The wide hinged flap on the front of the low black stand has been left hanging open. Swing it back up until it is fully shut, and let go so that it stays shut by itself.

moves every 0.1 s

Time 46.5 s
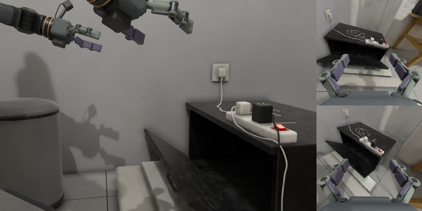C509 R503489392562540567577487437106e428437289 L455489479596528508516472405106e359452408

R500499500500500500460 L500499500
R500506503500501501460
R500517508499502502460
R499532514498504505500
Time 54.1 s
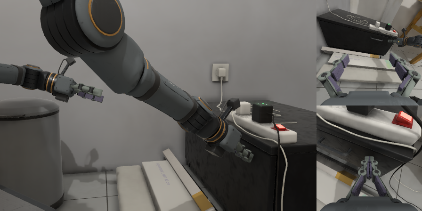C509 R557564431567557547558500418000e474488352 L455531479596528508516472405106e359494408

R479495484499500502540
R464491474497500504540
R455485468496500505540
R449480465496500506540
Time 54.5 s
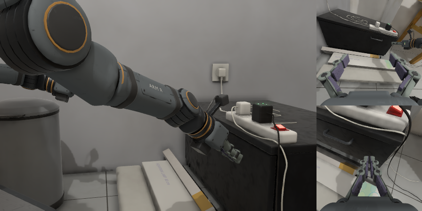C509 R545561422564562545557500418009e465493339 L455531479596528508516472405106e359494408

R450476466496499506540
R459478472497499505540
R470482479498500504540
R483489488499500502540
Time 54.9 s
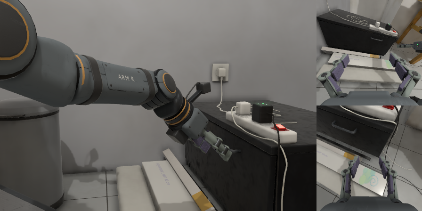C509 R532554412560567543558500418063e453495324 L455531479596528508516472405106e359494408

R492495494499500501540
R497498498499500500536
hold
hold
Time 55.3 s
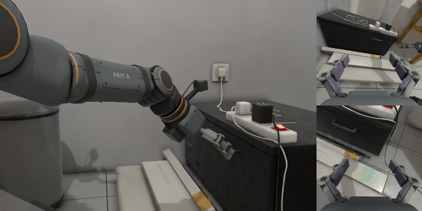C509 R531553411560568542558500418106e452495322 L455531479596528508516472405106e359494408

R500499500
hold
hold
hold
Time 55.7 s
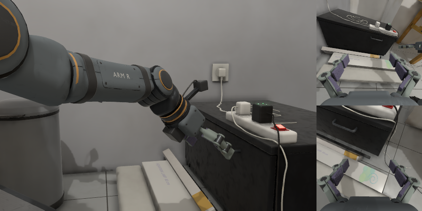C509 R531553412560568542558500418106e452495322 L455531479596528508516472405106e359494408

hold
hold
hold
hold
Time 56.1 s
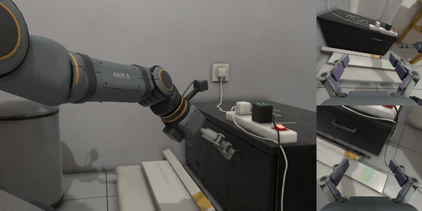C509 R531553412560568542558500418106e452495322 L455531479596528508516472405106e359494408

done
